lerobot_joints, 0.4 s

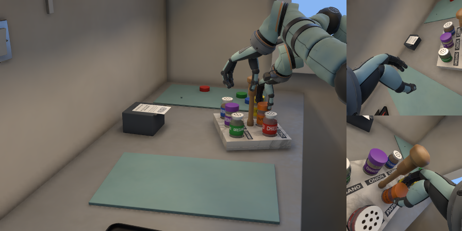R joints 125 52 -98 107 124 -119 169, 537 -143 105, 0 0 -100, 60 -80 0, 38, tips 13 14 104, 20 65 105, 5 65 105. L joints 117 64 -71 97 113 -92 75, 583 121 240, 1 -1 -100, -97 26 -2, 47, tips 13 -10 104, 20 -69 105, 6 -69 106. Torso joints 158. Base. Camera 452 1140 530, 28 -90 -35, -96 -29 -1
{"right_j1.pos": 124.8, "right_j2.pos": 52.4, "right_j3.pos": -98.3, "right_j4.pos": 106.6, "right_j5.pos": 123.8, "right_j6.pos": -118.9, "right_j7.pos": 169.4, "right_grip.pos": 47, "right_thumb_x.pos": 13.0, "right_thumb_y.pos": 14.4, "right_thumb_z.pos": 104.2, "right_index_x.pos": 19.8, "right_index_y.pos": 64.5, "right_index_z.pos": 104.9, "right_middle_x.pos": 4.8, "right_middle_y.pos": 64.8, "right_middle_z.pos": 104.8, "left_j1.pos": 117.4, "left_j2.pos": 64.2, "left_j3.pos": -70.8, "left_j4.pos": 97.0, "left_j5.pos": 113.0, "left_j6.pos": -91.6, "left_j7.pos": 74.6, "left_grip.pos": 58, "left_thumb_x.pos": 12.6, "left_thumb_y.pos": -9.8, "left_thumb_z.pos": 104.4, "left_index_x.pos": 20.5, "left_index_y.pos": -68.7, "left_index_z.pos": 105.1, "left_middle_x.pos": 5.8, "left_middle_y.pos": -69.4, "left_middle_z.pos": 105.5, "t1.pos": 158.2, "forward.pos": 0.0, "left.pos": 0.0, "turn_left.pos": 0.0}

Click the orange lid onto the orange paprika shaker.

{"right_j1.pos": 122.9, "right_j2.pos": 51.8, "right_j3.pos": -98.6, "right_j4.pos": 106.6, "right_j5.pos": 121.7, "right_j6.pos": -117.6, "right_j7.pos": 169.5, "right_grip.pos": 27, "right_thumb_x.pos": 17.8, "right_thumb_y.pos": 55.8, "right_thumb_z.pos": 86.2, "right_index_x.pos": 17.9, "right_index_y.pos": 42.9, "right_index_z.pos": 99.0, "right_middle_x.pos": 4.7, "right_middle_y.pos": 44.9, "right_middle_z.pos": 97.8, "left_j1.pos": 117.3, "left_j2.pos": 63.7, "left_j3.pos": -70.8, "left_j4.pos": 96.2, "left_j5.pos": 112.9, "left_j6.pos": -91.5, "left_j7.pos": 74.1, "left_grip.pos": 58, "left_thumb_x.pos": 12.6, "left_thumb_y.pos": -9.7, "left_thumb_z.pos": 104.4, "left_index_x.pos": 20.4, "left_index_y.pos": -68.4, "left_index_z.pos": 105.1, "left_middle_x.pos": 5.8, "left_middle_y.pos": -69.8, "left_middle_z.pos": 105.5, "t1.pos": 157.6, "forward.pos": -0.1, "left.pos": 0.1, "turn_left.pos": 0.0}
